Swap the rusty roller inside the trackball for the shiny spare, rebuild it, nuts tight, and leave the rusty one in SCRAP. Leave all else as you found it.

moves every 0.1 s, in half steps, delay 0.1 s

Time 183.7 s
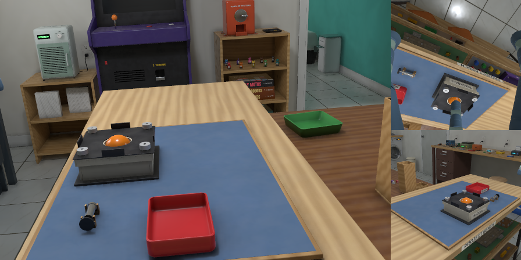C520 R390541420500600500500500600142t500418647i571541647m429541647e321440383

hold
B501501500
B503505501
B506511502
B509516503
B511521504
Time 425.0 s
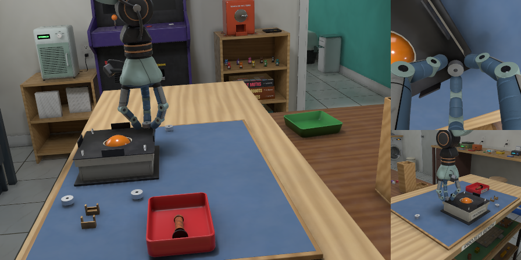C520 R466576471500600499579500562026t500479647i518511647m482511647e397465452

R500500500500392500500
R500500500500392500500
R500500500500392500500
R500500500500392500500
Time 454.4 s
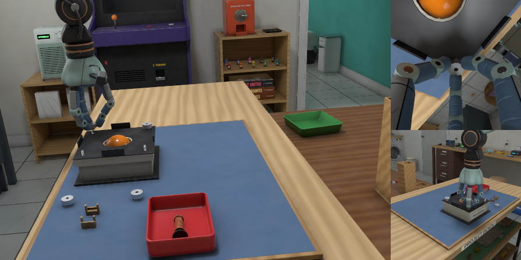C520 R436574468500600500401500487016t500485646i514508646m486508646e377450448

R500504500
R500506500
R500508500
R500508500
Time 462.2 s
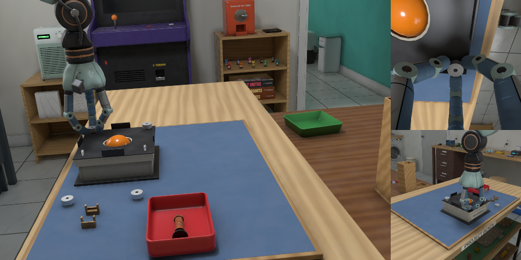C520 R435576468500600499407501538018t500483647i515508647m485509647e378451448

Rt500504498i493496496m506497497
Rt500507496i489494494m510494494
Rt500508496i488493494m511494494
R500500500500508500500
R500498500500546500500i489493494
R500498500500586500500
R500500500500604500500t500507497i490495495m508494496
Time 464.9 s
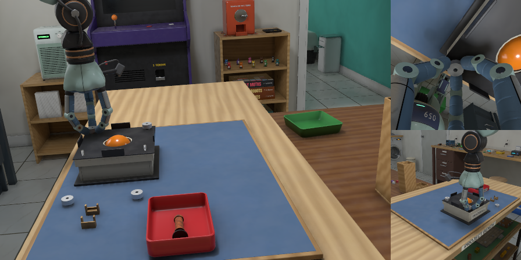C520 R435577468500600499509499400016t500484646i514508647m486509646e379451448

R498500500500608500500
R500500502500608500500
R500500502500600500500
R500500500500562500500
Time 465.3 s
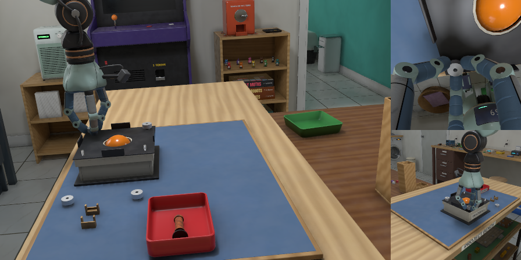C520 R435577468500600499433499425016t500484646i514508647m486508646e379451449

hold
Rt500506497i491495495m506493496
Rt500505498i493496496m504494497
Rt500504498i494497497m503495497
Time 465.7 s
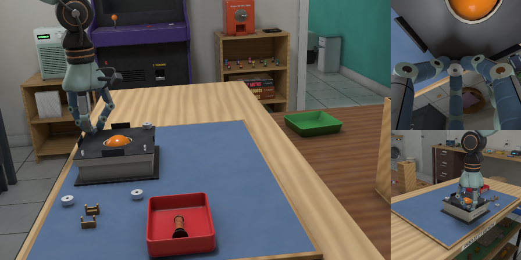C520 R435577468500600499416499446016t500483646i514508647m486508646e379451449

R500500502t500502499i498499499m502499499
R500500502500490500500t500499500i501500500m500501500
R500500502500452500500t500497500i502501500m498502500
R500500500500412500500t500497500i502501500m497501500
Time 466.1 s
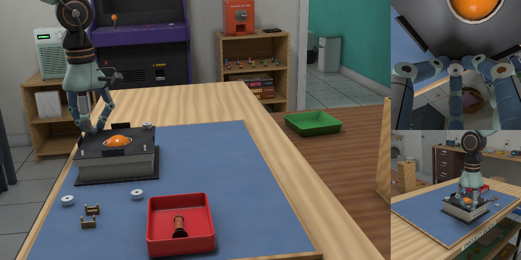C520 R435577468500600499418499443018t500483646i515508647m485509646e379451449

R500500500500394500500m498501500
R500500500500392500500i503501500
R500500500500394500500m499501500
R500500500500394500500t500499500
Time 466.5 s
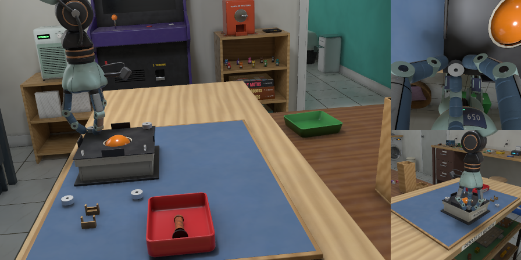C520 R435577468500600499477499403023t500480646i517509647m483510646e379451449

R500500500500392500500
R500500500500392500500i500501500
R500500500500392500500
R500500500498392500500
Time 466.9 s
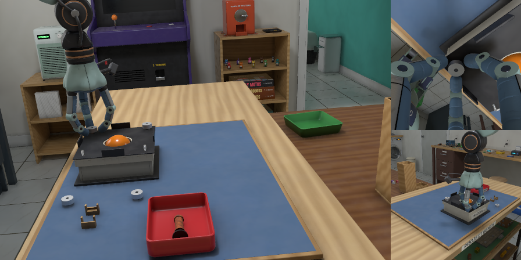C520 R435577468500600500554499416026t500479646i519510647m482511646e379451448

R500500500498394500500
R500500500500394500500
R500500498500392500500
R500500500500392500500
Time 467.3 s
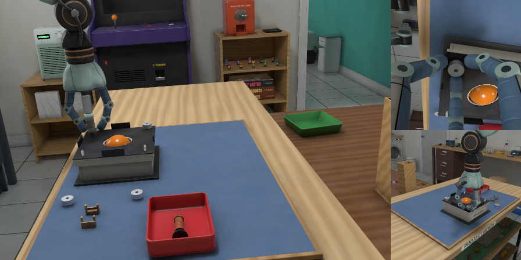C520 R435577468501600499598499482026t500479646i519511647m482511646e379451448

R500500500498392500500
R500500500498392500500
R500500500498392502500
R500500500500392500500
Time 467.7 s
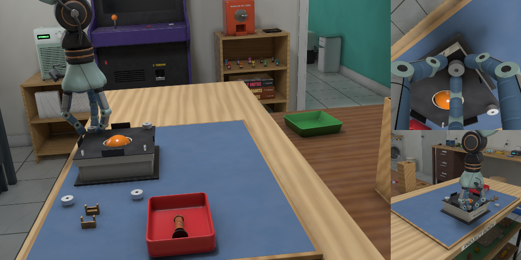C520 R435577468501600499581500559026t500479646i519511647m482511646e378451448

R500500500500394500500
R500500500498392500500
R500500500498392500500
R500500500500394500500
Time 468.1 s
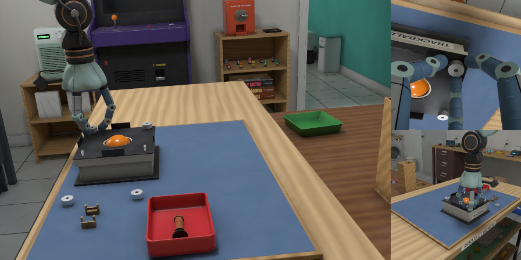C520 R435577468500600499512501599026t500479646i519511647m482511646e379451449

R500500500500394500500
R500500500500392500500
R500500500498392500500
R500500500498400500500
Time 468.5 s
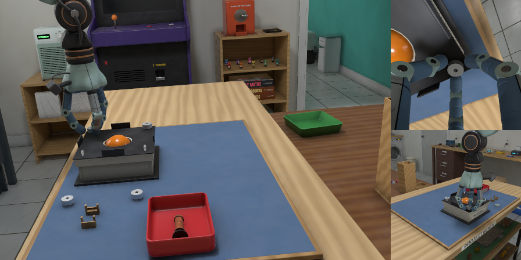C520 R435577468500600500436500577026t500479646i519511647m482511646e379451448

R500500500500440500500
R500500500500480500500
R500500500500496500500
hold
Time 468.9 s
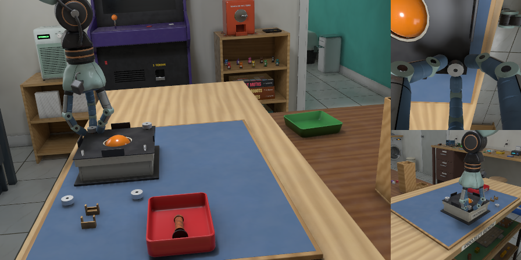C520 R435577468500600499408501538026t500479646i519511647m482511646e379451448

hold
Rt500504501i495497500m503498501
hold
Rt500505500i495497500m504497500
Rt500506500i495497500m505497500
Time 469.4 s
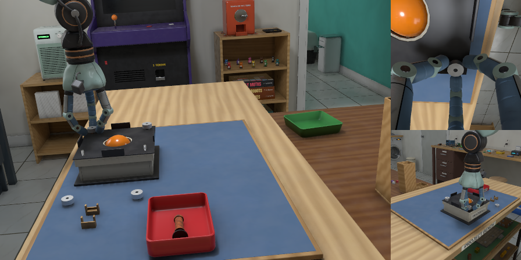C520 R435577468500600499408501538021t500482647i516509647m484510647e379451449

Rt500502499i497498499m503498499
Rt500505497i493496496m507496496
Rt500508495i489494493m511494493
Rt500510495i488493493m512493493
R500500500500508500500t500509496
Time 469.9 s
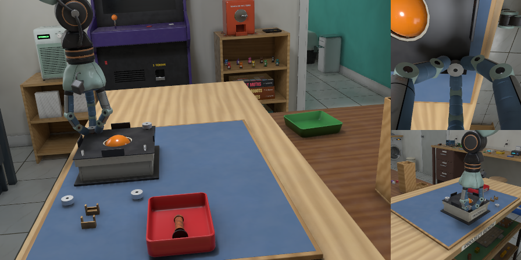C520 R435577468500600499408500538016t500483647i513508647m486508647e379451449

R500498500500546500500
R500498500500586500500
R500498500500604500500
R500498500502608500500
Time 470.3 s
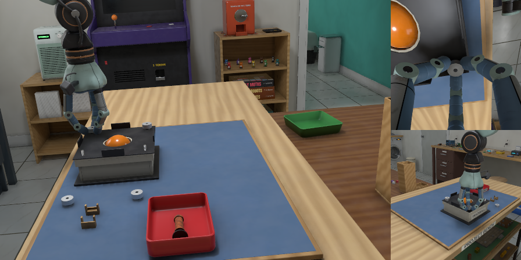C520 R435577468500600499425501567016t500484646i513508647m486508646e379451449

R500498500502610500500
R500498498500608500500
R500498500500606500500
R500498500500608500500
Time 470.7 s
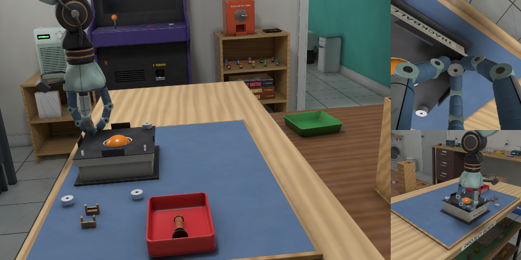C520 R435577468500600500498500600016t500484646i513508647m486509647e379451448

R500498498500608500500
R500498500500606500500
R498498500502608500500
R498498500502608500500
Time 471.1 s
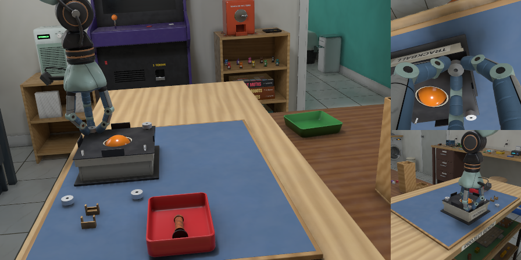C520 R435577468500600499571501570016t500484646i514508647m486509646e379451449

R500498500500608500500
R500498500500608500500
R498498500500608500500
R498498500500608500500
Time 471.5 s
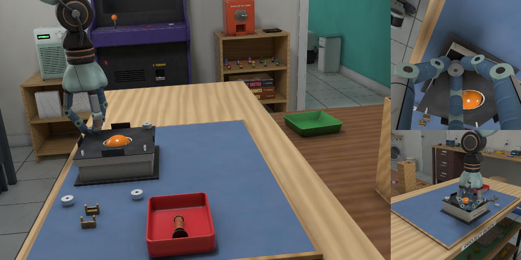C520 R435577468500600499600500496016t500484646i513508647m486509647e379451449

R500498500500610500500
R500498500502608498500m510492494
R498498500502606498500
R500498500500610500500
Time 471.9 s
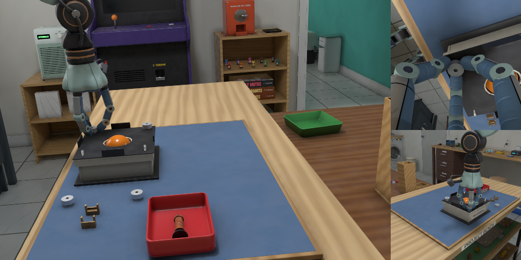C520 R435577468500600499565499424016t500484646i514508647m486509647e379451449

R500498500500608500500
R500498500500608500500
R500498500500608500500
R500498500500608500500
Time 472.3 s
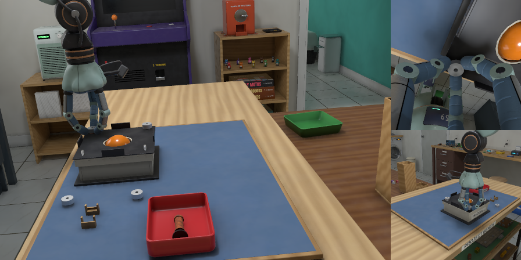C520 R435577468500600499489499401016t500484646i514508647m486508646e379451449

R500498500502608500500
R500498500502600500500
R500498500500562500500
hold
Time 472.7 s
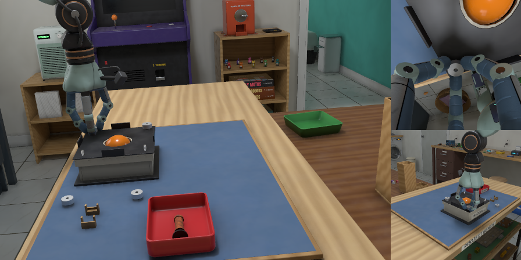C520 R435577468500600500421500438016t500484646i514508647m486508646e379451448

hold
R500498500500500500500
hold
Rt500506497i491495495m508495496
R500498500500498500500t500502499i497498499m503498499
R500498500500488500500t500499500i501501500m499500500
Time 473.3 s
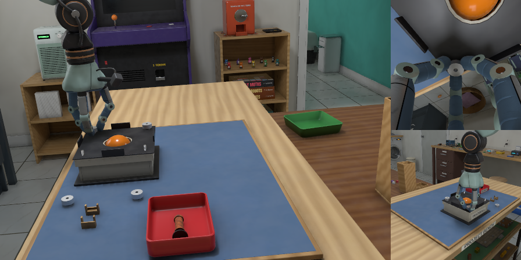C520 R435577468500600500416500446016t500484646i514508647m486508646e379451448

R500498500500452500500t500497500i503502500m497501500
R500500500500414500500t500496500i504502500m497502500
R500500500500396500500
R500500500500392500500
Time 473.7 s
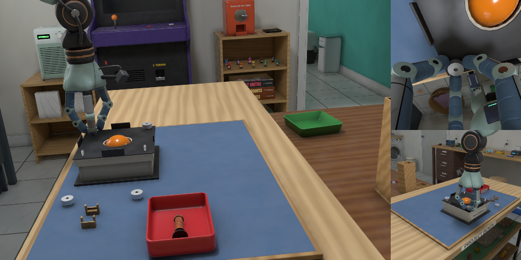C520 R435577468500600500440500420022t500480647i516510647m483509647e379451448

R500500500500392500500
R500500500500392500500
R500500500500392500500
R500500500498394500500
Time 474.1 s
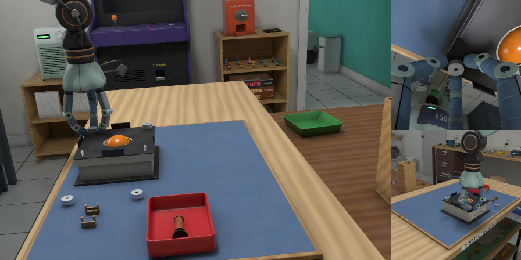C520 R435577468500600500517500401026t500479647i518510647m482511647e379451448

R500500500498394500500
R500500500500392500500
R500500500500392500500
R500500500500392500500
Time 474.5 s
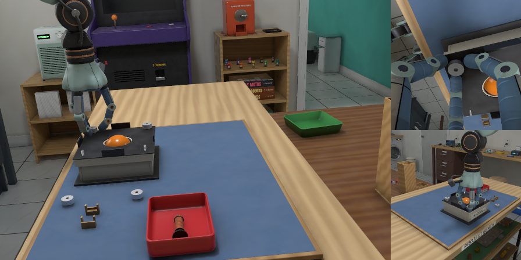C520 R435577468500600499583499444026t500479647i518510647m482511647e379451449

R500500500500394500500
R500500500500392500500
R500500500498392500500
R500500500498392500500
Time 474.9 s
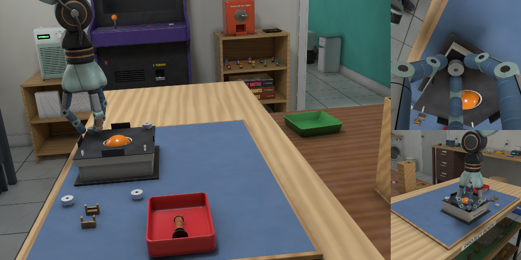C520 R435577468501600500598499522026t500479647i518510647m482511647e379451448

R500500500500392500500
R500500500500392500500
R500500500498392500500
R500500500498392500500
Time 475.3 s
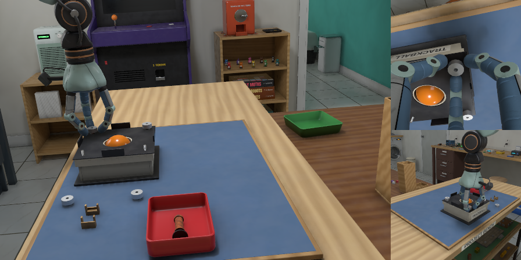C520 R435577468501600500551500586026t500479647i518510647m482511647e378451448

R500500500498392500500
R500500500500394500500
R500500500500392500500
R500500500498392500500
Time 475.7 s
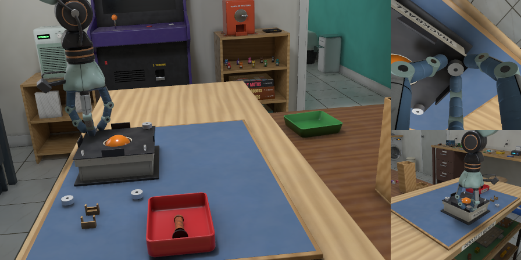C520 R435577468500600500472501596026t500479647i518510647m482511647e379451448

R500500500498392500500
R500500500500402500500
R500500500500440500500
R500500500500478500500
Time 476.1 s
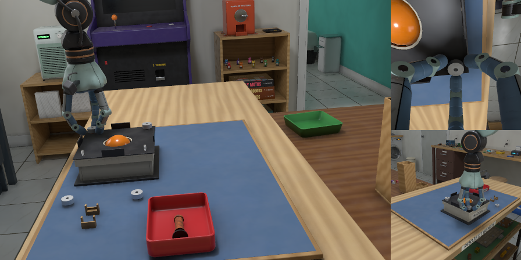C520 R435577468500600499412501547026t500479647i518510647m482511647e379451448

hold
R500500500500500500500
Rt500505500i494497500m505497500
hold
Rt500505500m505497500
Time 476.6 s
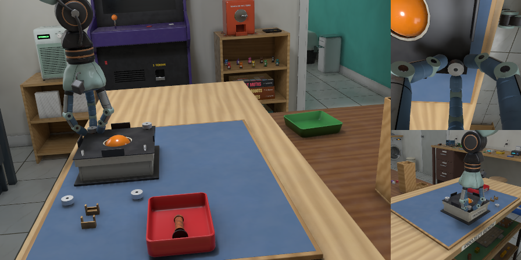C520 R435577468500600499408501538024t500480647i517510647m483510647e379451449

Rt500501499i498499499
Rt500508496i488493494m511494494
Rt500516491i479488486m521488486
R500500500500508500500t500522488i472484480m527484480
R500500500500546500500m526485481
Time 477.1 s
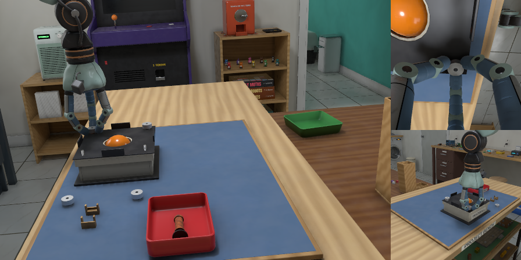C520 R435577468500600499408501538016t500483646i514507647m487508647e379451449

R500498500500586500500
R500498500500604500500t500520489i473486481
R500498500500608500500
R500498500502608500500i472490481m524482481
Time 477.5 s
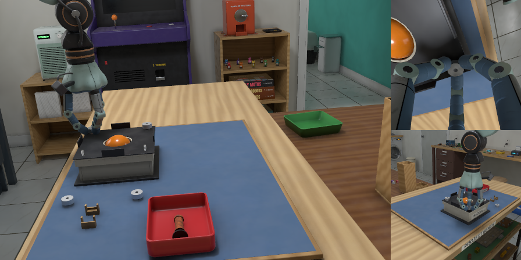C520 R435577468500600499441501580014t500485646i514504646m488509646e379451449

R500498500502608500500
R500498500500608500500
R500498500500608500500i471491481m523481481
R500498500500608500500
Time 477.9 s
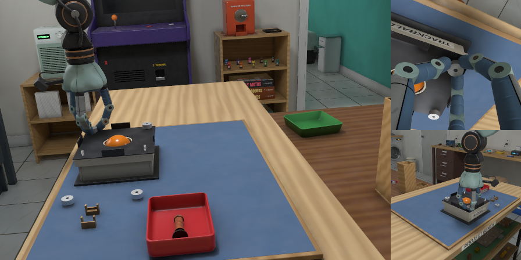C520 R435577468500600500518500598014t500485646i514504646m488510646e379451449

R500498498500608500500
R500498498500608500500
R500498498502608500500i471491481m523481481
R500498498502608500500
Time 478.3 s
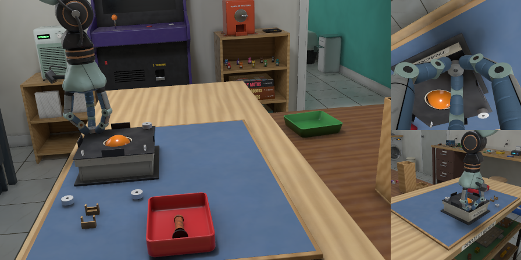C520 R435577469500600499584500554014t500485646i514505646m488509646e379451449

R500498498500608500500
R500498498500608500500
R500498498500608500500i471492482m524480481
R498498498500610500500
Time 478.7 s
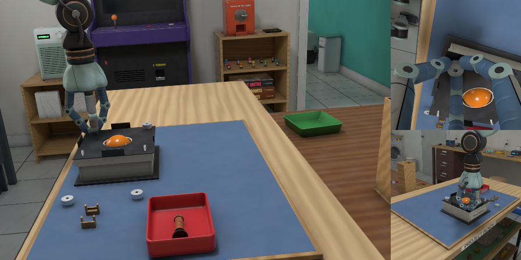C520 R435577469500600499597500476014t500485646i513506646m487509646e379451449

R498498498500608500500
R498498498500606500500
R498498498500608500500
R498498498502608500500
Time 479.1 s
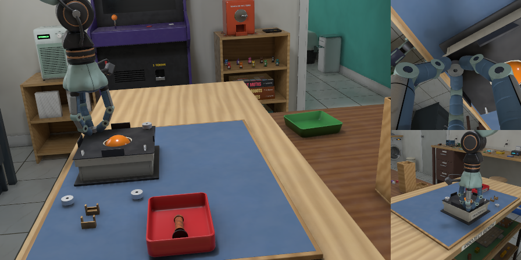C520 R436577468500600499548499413014t500485646i513506646m487509647e379451449

R498498498502610500500i470493482m523480481
R498498500500610500500
R498498500500608500500i469496482m522477481
R496498501500608500500
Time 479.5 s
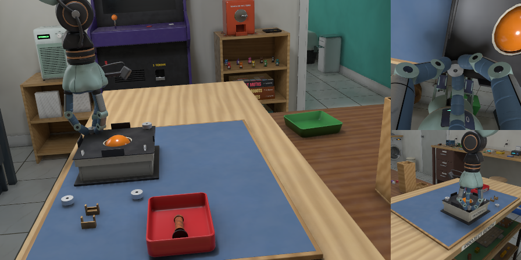C520 R436577468500600500470500405014t500485645i514504646m488511646e379451448

R496498501500602500500i468498481m520473480
R498498500500564500500
R498498500500522500500t501519490i468499481m519472480
hold
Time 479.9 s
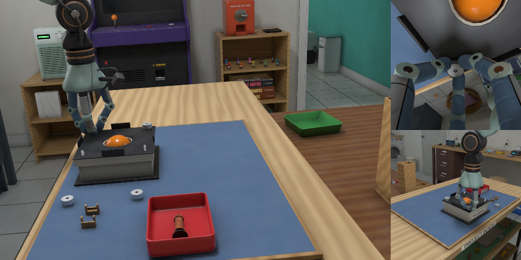C520 R436577468500600500417500445014t500485646i514504646m489511646e379451448

hold
Rt500515492i482491488m519482485
Rt500506498i505495503m506495497
Rt500497500i517504509m500509502
